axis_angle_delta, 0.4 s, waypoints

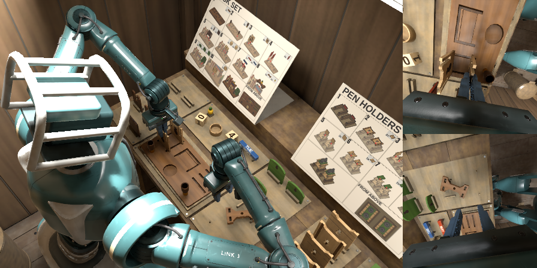R 321 -196 159, 0 0 -100, -100 5 0, 36. L 357 140 91, 0 1 -100, -99 11 0, 5. Base. Camera -95 -573 1191, 40 45 -80, 74 -67 -1

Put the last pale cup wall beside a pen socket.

right position: 0.1 0.0 0.0
left position: 0.0 0.0 -0.4; rotation: -0.35 0.86 0.36 0.1; gripper: 2.4
base: 0.0 0.0 0.0
